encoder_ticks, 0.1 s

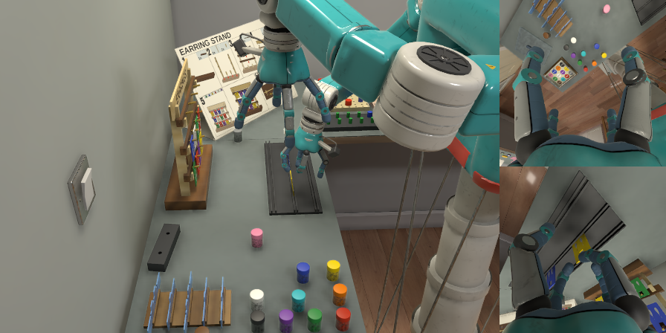R joints 17 40 -42 118 30 -93 62, 363 -242 89, 22 -2 -98, 97 -14 22, 72, tips 0 -58 123, 1 0 119, 0 28 123, -30 0 123. L joints 91 42 -62 92 -81 102 -19, 456 120 428, 0 0 -100, 1 -100 0, 126, tips 0 73 123, 73 0 123, 0 -73 123, -73 0 123. Torso joints 590. Base. Camera 559 861 812, -5 -84 -54, -100 8 -3
2242,2499,1572,3387,2390,994,2752,72,0,-58,123,1,0,119,0,28,123,-30,0,123,3085,2528,1340,3098,1124,3209,1834,126,0,73,123,73,0,123,0,-73,123,-73,0,123,590,0,0,2048

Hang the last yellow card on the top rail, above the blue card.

2247,2497,1573,3378,2400,991,2747,73,0,-57,123,1,0,119,0,28,123,-30,0,123,3085,2528,1340,3097,1124,3209,1833,126,0,73,123,73,0,123,0,-73,123,-73,0,123,590,0,0,2048
